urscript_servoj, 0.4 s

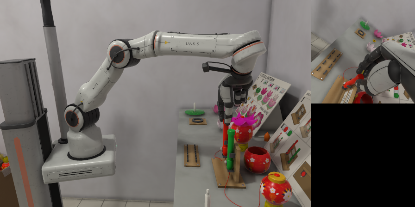R joints 34 37 57 -103 -122 114, 616 -237 998, -1 0 -100, 26 97 0, 13, tips 21 47 177, 34 81 179, 9 82 177, -15 61 79, -31 59 72. Torso joints 404. Camera 247 -995 1285, 13 96 -26, 99 -15 -5
servoj([0.6003, 0.6499, 0.9974, -1.8000, -2.1234, 1.9894])
rq_move(231)
set_thumb([0.021, 0.047, 0.177])
set_index([0.034, 0.081, 0.179])
set_middle([0.009, 0.082, 0.177])
set_ring([-0.015, 0.061, 0.079])
set_little([-0.031, 0.059, 0.072])
set_torso([0.404])

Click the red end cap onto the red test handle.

servoj([0.6020, 0.6494, 1.0081, -1.8070, -2.1096, 1.9715])
rq_move(254)
set_thumb([0.026, 0.073, 0.168])
set_index([0.031, 0.066, 0.174])
set_middle([0.008, 0.070, 0.172])
set_ring([-0.014, 0.060, 0.080])
set_little([-0.030, 0.059, 0.072])
